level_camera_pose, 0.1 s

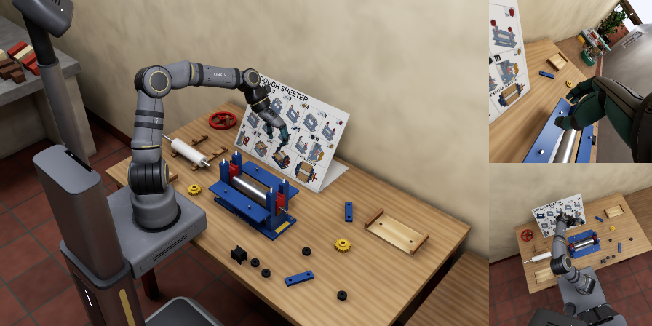R 76 979 1306, 4 100 1, 70 -2 -71, 39, tips 13 13 104, 17 65 106, 4 65 105. Base. Camera 2015, -2 64 77, 100 3 0
R519745576504600501570498429039t500500500i500500500m500500500 B500500500

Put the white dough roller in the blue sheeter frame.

R515747579504600502573498431049t500494500i500506500m500507500
